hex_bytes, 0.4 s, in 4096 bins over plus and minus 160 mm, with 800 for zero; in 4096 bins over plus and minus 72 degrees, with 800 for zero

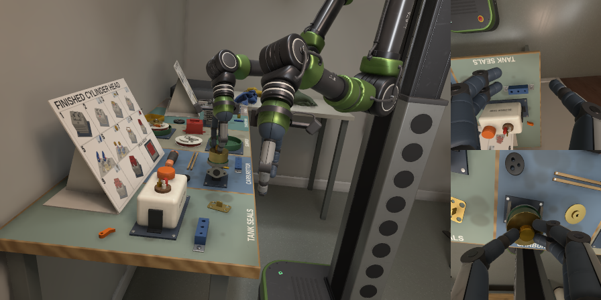R 9 307 885, -2 100 8, -22 -8 97, 18, tips 0 -17 144, 12 18 146, -12 17 146. L 101 250 550, 0 100 0, -22 0 -97, 68, tips 0 43 145, 12 -42 147, -12 -42 147. Base. Camera 426, 3 34 94, 100 -9 0

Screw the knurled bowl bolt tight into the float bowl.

7F18067FF80185F2B6DFB80080F804800800800800800800800800800800800800744800800800800800800800800800800800800
